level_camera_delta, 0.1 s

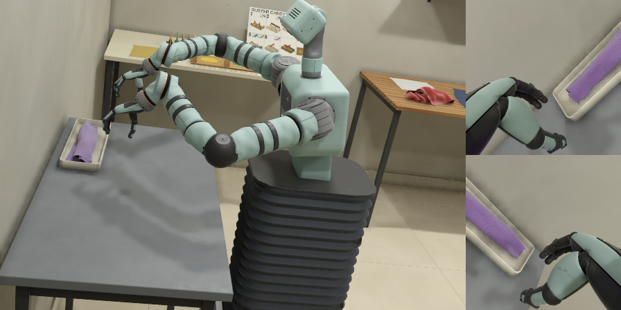R -265 674 2009, -11 99 -2, -99 -12 -9, 53, tips 12 6 104, 18 72 106, 4 72 105. L -233 673 1662, -12 99 0, 99 12 9, 54, tips 12 -6 105, 18 -72 106, 3 -73 105. Base. Camera 811, 6 38 92, 99 -16 0

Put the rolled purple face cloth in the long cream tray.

R501500502501500499499t500500501i500500499 L501501499499500499499t499501500i499500500m500501500 B500500500
